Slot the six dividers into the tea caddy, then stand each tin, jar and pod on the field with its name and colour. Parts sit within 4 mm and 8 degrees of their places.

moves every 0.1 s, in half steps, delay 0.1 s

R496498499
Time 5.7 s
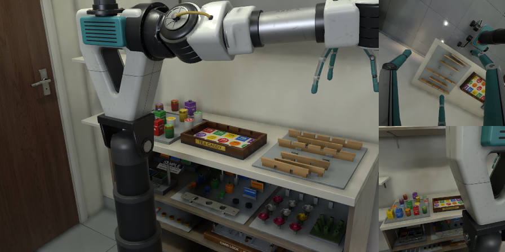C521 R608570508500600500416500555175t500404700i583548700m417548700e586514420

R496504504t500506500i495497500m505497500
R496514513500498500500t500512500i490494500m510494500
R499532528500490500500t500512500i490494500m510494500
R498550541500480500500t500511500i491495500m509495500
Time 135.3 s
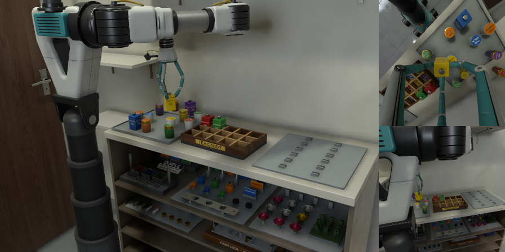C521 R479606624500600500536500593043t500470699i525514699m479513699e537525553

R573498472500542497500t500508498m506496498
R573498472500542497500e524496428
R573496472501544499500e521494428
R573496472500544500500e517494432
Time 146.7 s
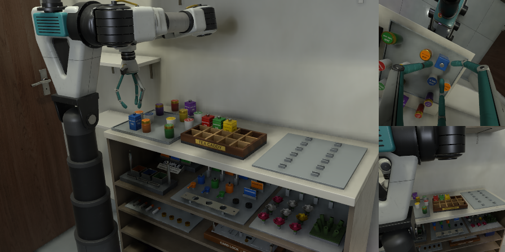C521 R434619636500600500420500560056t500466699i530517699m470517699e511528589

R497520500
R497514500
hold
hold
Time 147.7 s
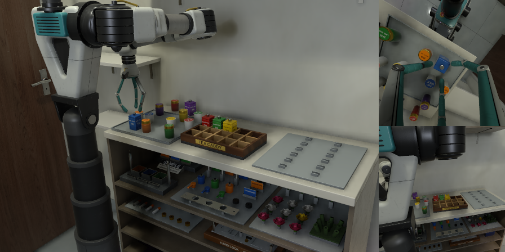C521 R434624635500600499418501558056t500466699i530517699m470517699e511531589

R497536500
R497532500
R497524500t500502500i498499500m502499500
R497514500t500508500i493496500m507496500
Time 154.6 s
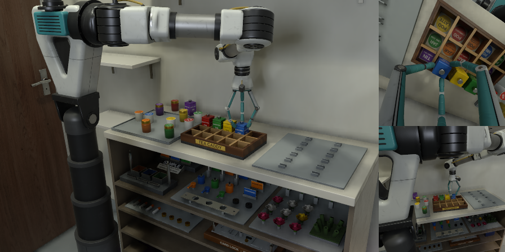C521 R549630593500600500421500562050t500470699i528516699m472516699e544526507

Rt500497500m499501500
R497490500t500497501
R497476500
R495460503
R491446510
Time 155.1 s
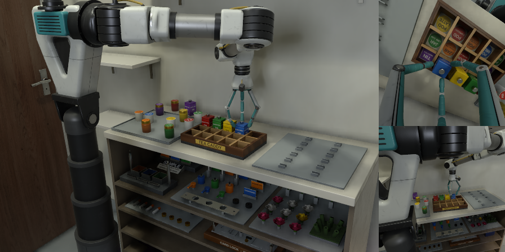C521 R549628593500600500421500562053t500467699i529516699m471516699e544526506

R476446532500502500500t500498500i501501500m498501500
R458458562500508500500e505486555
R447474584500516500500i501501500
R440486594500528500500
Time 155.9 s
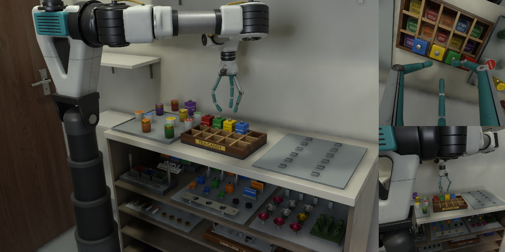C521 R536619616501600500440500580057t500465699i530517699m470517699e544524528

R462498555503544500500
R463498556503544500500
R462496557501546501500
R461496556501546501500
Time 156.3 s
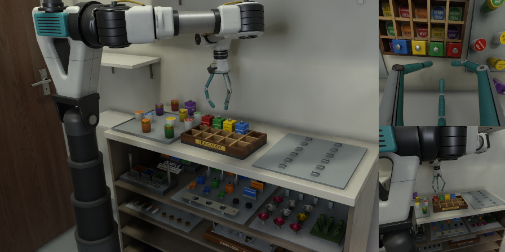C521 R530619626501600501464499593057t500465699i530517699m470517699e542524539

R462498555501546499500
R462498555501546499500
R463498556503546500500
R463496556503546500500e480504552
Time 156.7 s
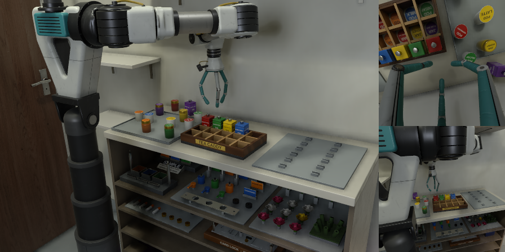C521 R523619637501600501492499600057t500465699i530517699m470517699e539525549

R463498556503546500500e479500551
R463496556503546500500
R462498555503544500500
R462498555503544500500
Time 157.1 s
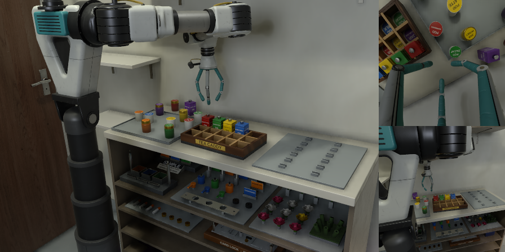C521 R517619647502600502521498598057t500465699i530517699m470517699e535526559

R462498555503546500500
R463498556501546501500
R462496557501546501500
R459496560503544500500e461504562
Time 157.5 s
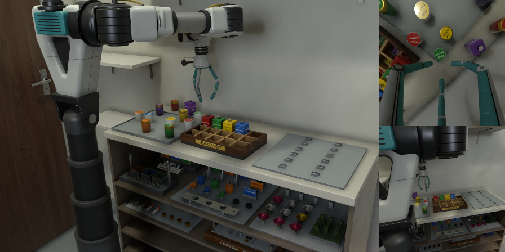C521 R511619657502600503547497588057t500465699i530517699m470517699e529527569

R453498571503542500500e451504569
R445498585503540500500
R444502590503534500500
R445510585501522499500
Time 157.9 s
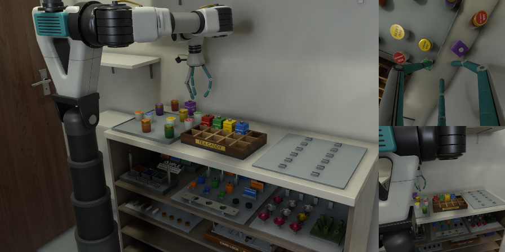C521 R503619671502600503569497573057t500465699i530517699m470517699e519529582

R455516565
R470520543
R484518521
R493514507503500500500
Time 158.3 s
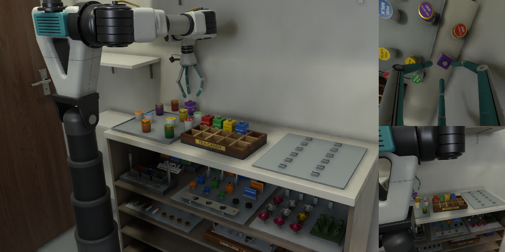C521 R496622682503600503573496568057t500465699i530517699m470517699e509532590

R497510500
hold
hold
hold
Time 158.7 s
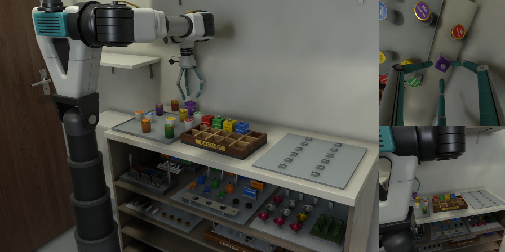C521 R496624682503600504573496568057t500465699i530517699m470517699e509533590

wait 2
R496506504500504500500
R495514509500508500500
R493528507
R495534503501504499500e486516509
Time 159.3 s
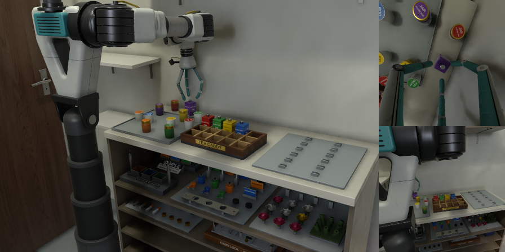C521 R496626683502600503575496566057t500465699i530517699m470517699e507535592

R497534500
R499526499t500503500i498498500m502499500
R497516497t500508500i493496500m507496500
Rt500501500i498499500m502499500
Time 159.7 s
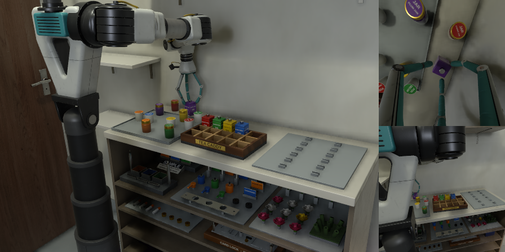C521 R496632684503600504576495565054t500467700i529517699m471517699e506537592

R497500500t500505499i493496499m507496499
Rt500507498i490494497m511494497
Ri489494497
Rt500506499i489495498m511495498
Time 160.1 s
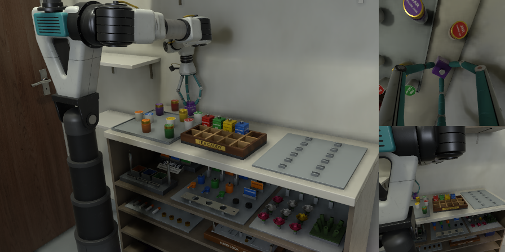C521 R496633684503600504576495565043t500473698i525513699m474513699e506537592

Ri489496498
R497496497m511496498
R497484497
R499470499
R499448499
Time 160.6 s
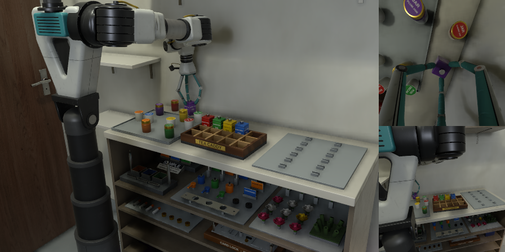C521 R496631684503600504576495565042t500474699i525513699m475513699e507536592

R501436493
R514434472
R528440450500498500500e556462456
R548454422499490501500e574464432
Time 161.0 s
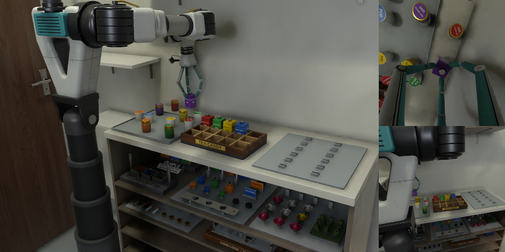C521 R498620680503600504576495565042t500474699i525513699m475513699e513530587

R560464406499480501500
R560474403499468501500
R553478411500462500500
R545482422499458499500
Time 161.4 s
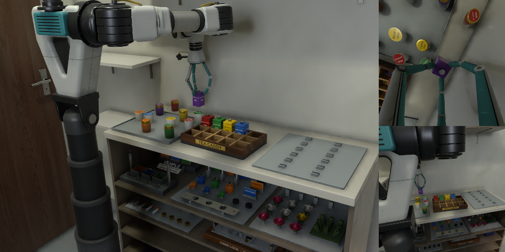C521 R509615664502600505564495577042t500474699i525513699m475513699e527526571

R542484433499456499500
R538486440497456500500i488497497
R536486441497456500500e532488437
R535486440497456500500e529486440
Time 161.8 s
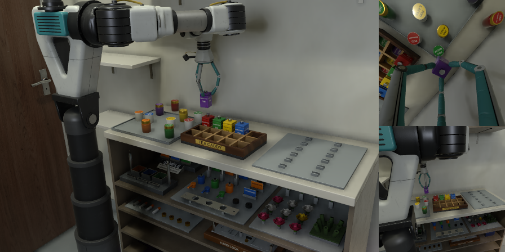C521 R517613652501600505541495591042t500474699i525514699m474513699e534524560

R536484438500456500500e529486437
R536486438500456500500
R538486440499458501500i489495497m512496497
R538486440497458500500
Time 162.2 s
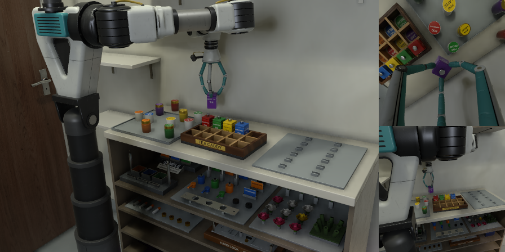C521 R525611640499600505512495599042t500474699i525513699m474513699e539522548

R536486441499456499500
R535486440499456499500
R536484438500456500500
R536484438499456501500
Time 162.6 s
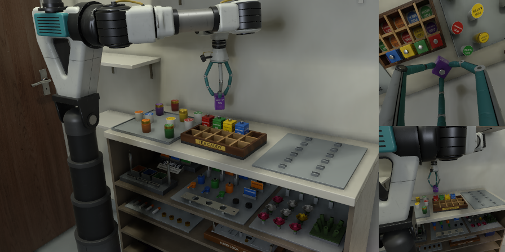C521 R531609630499600504488496599042t500474699i525513699m475514699e542521537

R538486440500456500500
R536486441499456499500
R536486441499456499500e505490443
R536484441499456499500e505488440
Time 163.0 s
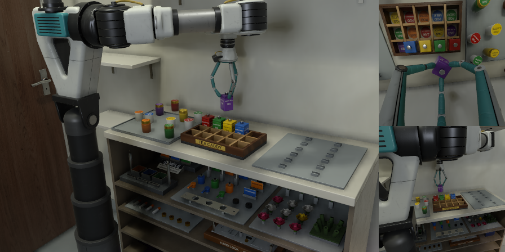C521 R538607620498600503461496592042t500474699i525513699m475514699e544521526

R536484441500456500500
R538486437499456501500i488497497m513497497
R540486434499456501500
R545484425499458499500
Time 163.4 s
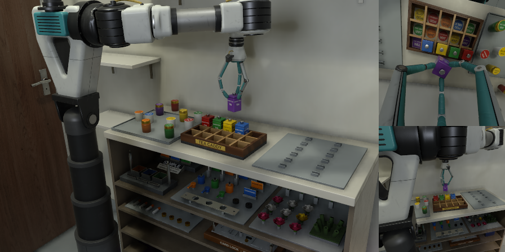C521 R545605609496600502438496578042t500475699i525514699m475514699e544520515

R553480416499460499500
R559482407499468499500
R558486405500476500500
R548504419500486500500
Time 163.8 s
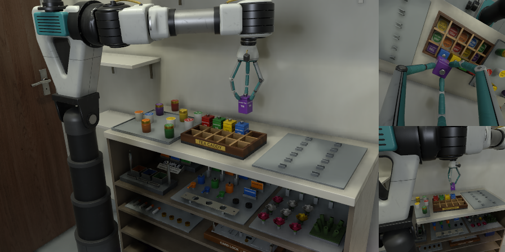C521 R556602593496600502423496564042t500475699i525514699m475514699e543520501

R535518440
R519526466
R506526487
R500520497
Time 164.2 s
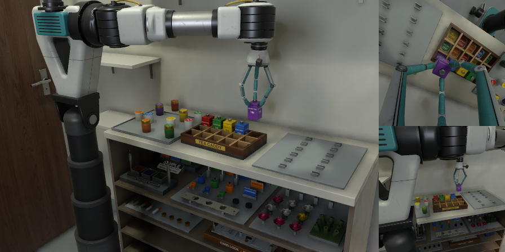C521 R561606585496600501421496561042t500475699i525514699m475514699e542522495

R496512499
hold
hold
hold
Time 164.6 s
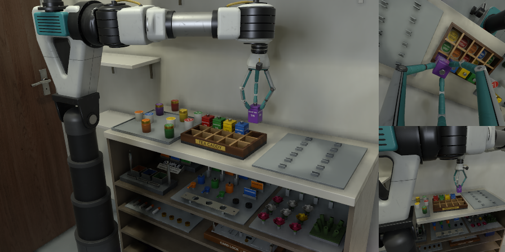C521 R561608585496600501421496561042t500475699i525514699m475514699e542522495

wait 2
R497510500
R494528500501500499500e501502501
R494552500e502504504
R497568500e502510510
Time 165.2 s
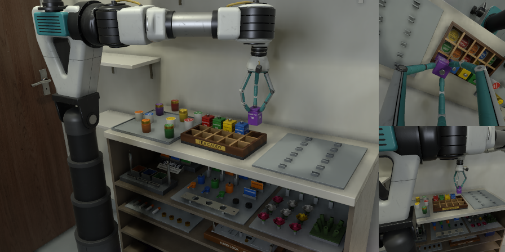C521 R560613585496600502421496561042t500475699i525514699m475514699e542522496

R496572499t500503499i487498497m512495497e502518513
R496566499
R496552499
R497542497i488497497m512496497
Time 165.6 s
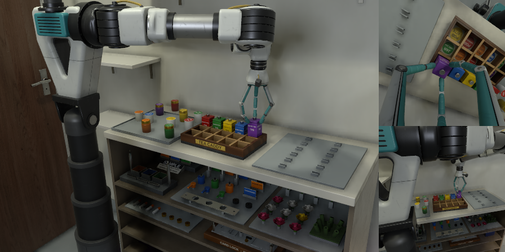C521 R560626585496600501421496561042t500475698i524515699m474514699e543525498

R499528499i488496497
R497518500m513497497
hold
hold
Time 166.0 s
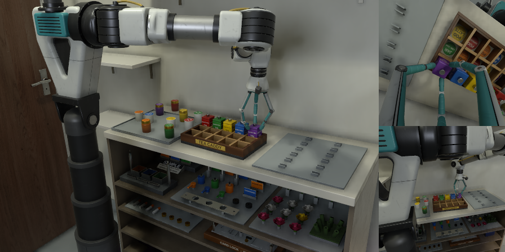C521 R561630585497600502421496561042t500474698i525514699m475514699e543527499

R496500499
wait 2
Rt500503500i491498498m509498498
Rt500501500i497499499m503499499
Rt500499500i501500500m499500500
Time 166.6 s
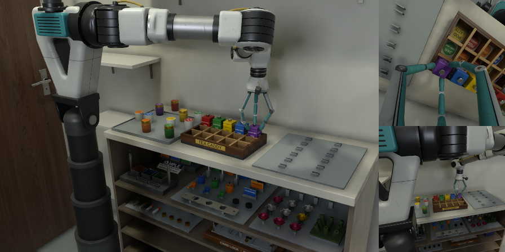C521 R561630585497600502421496561044t500474699i525514699m474514699e543527499

Rt500499500i501501500m499501500
Rt500498500i501501500m499501500
Rt500497500i502502500m498502500
Ri502502500m498502500
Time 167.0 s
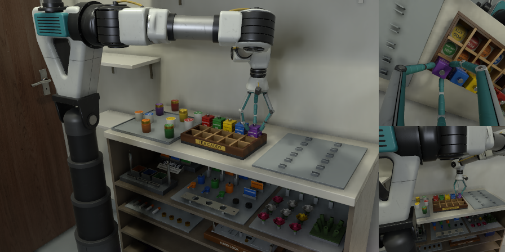C521 R560630585496600502421496561048t500472699i527515699m472515699e543527499

Rt500498500
R497494500t500498500
R497484500t500497500
R496470502t500498501
R492454503t500498501
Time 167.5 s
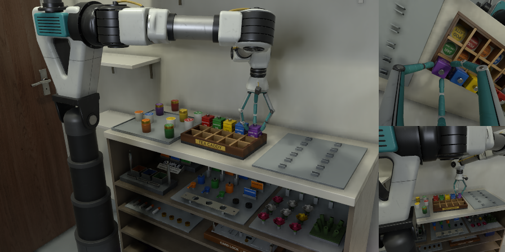C521 R560628585497600502421496561053t500467699i528517699m471516699e543526498

R482444511t500501500i499499500m502499500
R462450530t500503499i495497499m505498499
R439462553t500502500i499499500m502500500
R419478573t500503500i496498500m504498500e509494559
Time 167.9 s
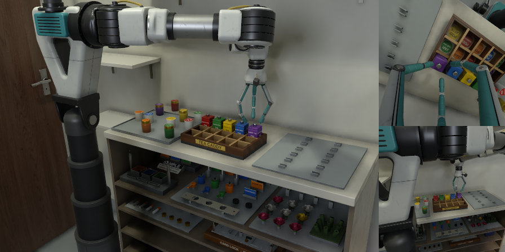C521 R557621588497600502421496561048t500469699i526515699m474515699e543525500

R410488583t500499501i502501501m499501501e508498575
R403494588e507496582
R403498588
R401498586
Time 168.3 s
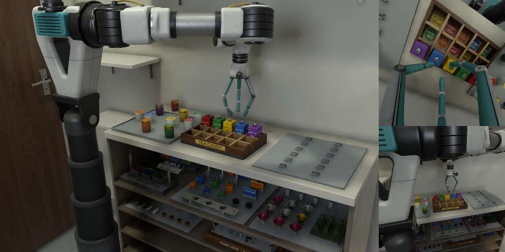C521 R541619603497600502421496561049t500469700i527515700m474516700e544524515

R403496588499500499500
R401498586
R402498589
R401498586501500499500e479506602
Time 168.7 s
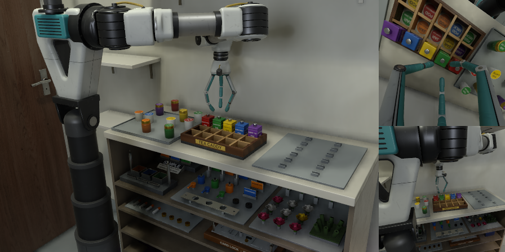C521 R524619619497600501421498561050t500469700i527516700m473516700e543525533

R401498586e473504602
R403498588501500499500e468504602
R401500586e462508603
R401498586e455508605
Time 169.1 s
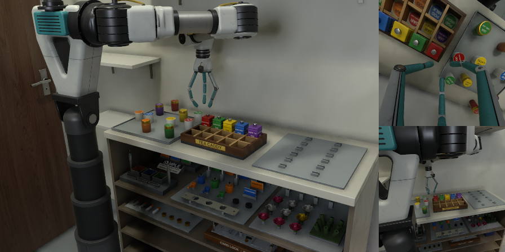C521 R507619635498600501421498561050t500469700i527516700m473516700e537526553

R404496586500500497500e449504602
R403496588
R403498588
R401498586
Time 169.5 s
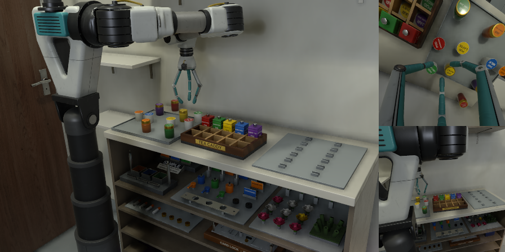C521 R491619651500600500421500561050t500469700i527516700m473516700e527527572

R401498586501500499500
R401498586e416506591
R404498586e411506584
R407502583e407508580
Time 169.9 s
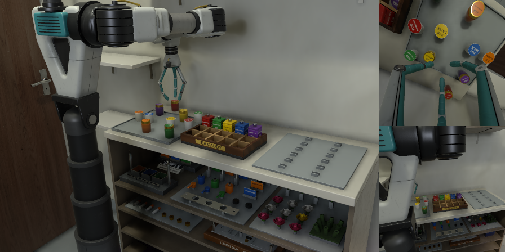C521 R474619667500600500421500561050t500469700i527516700m473516700e512528588

R412508577
R430524561
R451534542
R476536521
